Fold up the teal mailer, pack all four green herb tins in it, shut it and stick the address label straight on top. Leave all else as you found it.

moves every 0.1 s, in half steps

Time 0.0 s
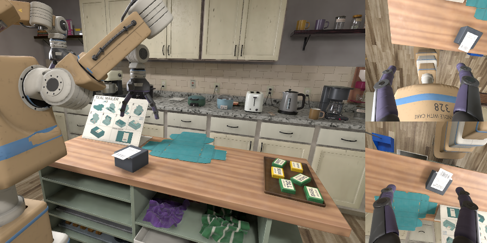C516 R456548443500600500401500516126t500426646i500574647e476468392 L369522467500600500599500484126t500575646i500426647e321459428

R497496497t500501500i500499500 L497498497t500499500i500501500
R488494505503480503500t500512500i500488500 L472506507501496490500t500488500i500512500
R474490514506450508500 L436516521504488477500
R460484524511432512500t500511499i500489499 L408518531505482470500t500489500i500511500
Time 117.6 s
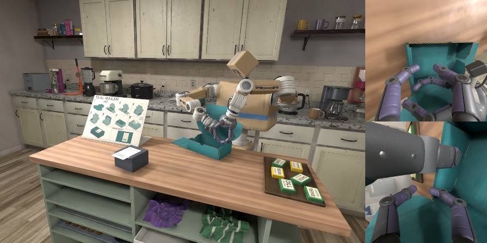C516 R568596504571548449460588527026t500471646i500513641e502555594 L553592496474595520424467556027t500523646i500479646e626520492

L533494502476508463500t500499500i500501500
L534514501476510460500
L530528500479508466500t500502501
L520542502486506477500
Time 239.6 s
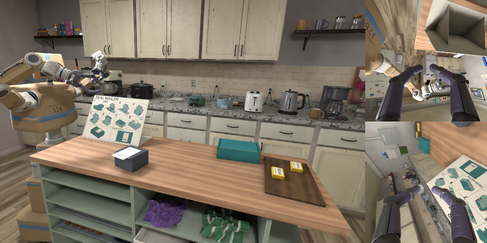C516 R388530514591537519459589519024t500479646i500520647e286528474 L340531606499567426600500499013t500515646i500486646e321516701

B499492511
hold
hold
hold
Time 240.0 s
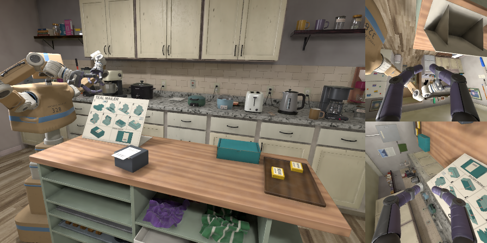C516 R390530515590537521459589518024t500479646i500520647e288528473 L340531606501567426600500500013t500515646i500486646e319516700

hold
hold
B503498499
B509491498
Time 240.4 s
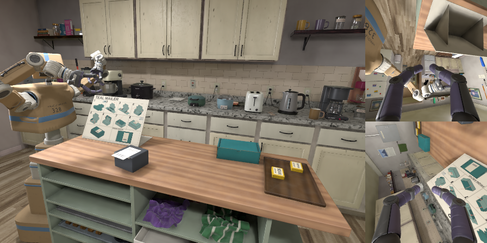C516 R390529515590537520459589518024t500479646i500520647e288528472 L340531606500567426600500500013t500515646i500486646e319515699

B516486497
B516486497
B509492498
hold
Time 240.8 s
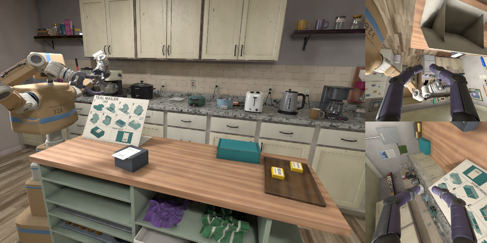C516 R396531507590538520459589518024t500479646i500520647e293528467 L347532598499567426600500500013t500515646i500486646e325515693

hold
hold
hold
hold
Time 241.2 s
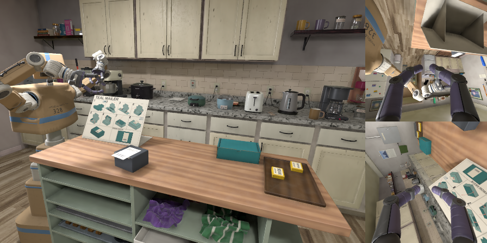C516 R394529508591537520459589518024t500479646i500520647e292528467 L345531600500567426600500500013t500515646i500486646e325515693

hold
hold
hold
hold
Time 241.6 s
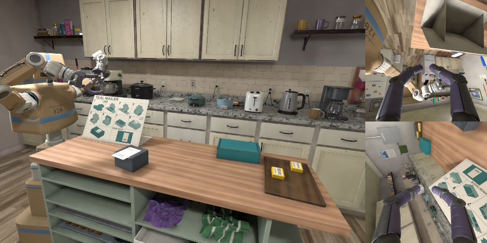C516 R394529508591537520459589518024t500479646i500520647e292528467 L346531600500567426600500500013t500515646i500486646e325515694

R515526471496508499500
R532554440491518498500
R537562428489520498500
R535562427487520499500
